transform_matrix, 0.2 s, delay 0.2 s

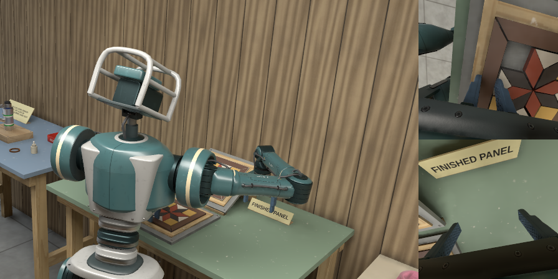R 458 -338 97, 0 0 -100, -35 -94 0, 110. L 284 24 37, 0 1 -100, 94 -35 0, 26. Base. Camera -1246 -629 923, 91 27 -32, 31 -95 8
right matrix: 0.937 -0.348 -0.001 0.458 -0.348 -0.937 0.002 -0.338 -0.002 -0.002 -1.000 0.097; gripper: 0.110
left matrix: 0.349 0.937 0.002 0.284 0.937 -0.349 0.005 0.024 0.006 0.000 -1.000 0.037; gripper: 0.026
base: 0.000 0.000 0.000

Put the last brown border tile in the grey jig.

left matrix: 0.350 0.937 0.001 0.284 0.937 -0.350 0.005 0.024 0.006 -0.001 -1.000 0.037; gripper: 0.041
